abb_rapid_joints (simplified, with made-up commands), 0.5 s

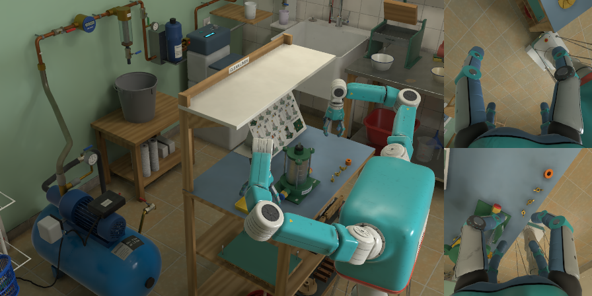R joints 73 106 -61 106 -71 94 43, 367 -505 240, 1 0 -100, -92 40 -1, 60, tips 0 -36 123, 37 0 123, 0 37 123, -37 0 123. L joints 105 59 -67 102 -66 102 -20, 416 179 312, 0 0 -100, 0 -100 0, 126, tips 0 73 123, 73 0 123, 0 -73 123, -73 0 123. Torso joints 397. Base. Camera -155 1532 1486, 39 -74 -55, -88 -47 0
T_ROB_R: MoveAbsJ [73.4,106.4,-61.0,105.9,-71.4,93.9,43.3], v10, fine, tool0;
T_ROB_R: g_MoveTo 59.9;
T_ROB_R: Set_thumb [0.0,-36.5,123.4];
T_ROB_R: Set_index [36.5,0.0,123.2];
T_ROB_R: Set_middle [0.0,36.9,122.9];
T_ROB_R: Set_ring [-37.0,0.0,123.4];
T_ROB_L: MoveAbsJ [105.1,58.9,-67.5,102.1,-65.7,101.7,-20.4], v10, fine, tool0;
T_ROB_L: g_MoveTo 126.1;
T_ROB_L: Set_thumb [0.0,72.7,123.1];
T_ROB_L: Set_index [72.8,0.0,123.1];
T_ROB_L: Set_middle [0.0,-72.8,123.1];
T_ROB_L: Set_ring [-72.8,0.0,123.1];
Set_torso [397.3];
Set_base [0.0,0.0,0.0];

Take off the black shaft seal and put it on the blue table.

T_ROB_R: MoveAbsJ [89.8,88.9,-64.7,101.7,-71.3,102.7,59.0], v300, fine, tool0;
T_ROB_R: g_MoveTo 60.1;
T_ROB_R: Set_thumb [0.0,-36.6,123.4];
T_ROB_R: Set_index [36.9,0.0,123.1];
T_ROB_R: Set_middle [0.0,37.3,122.8];
T_ROB_R: Set_ring [-37.1,0.0,123.4];
T_ROB_L: MoveAbsJ [105.0,59.0,-67.5,102.1,-65.7,101.6,-20.4], v10, fine, tool0;
Set_base [-0.2,0.0,0.0];
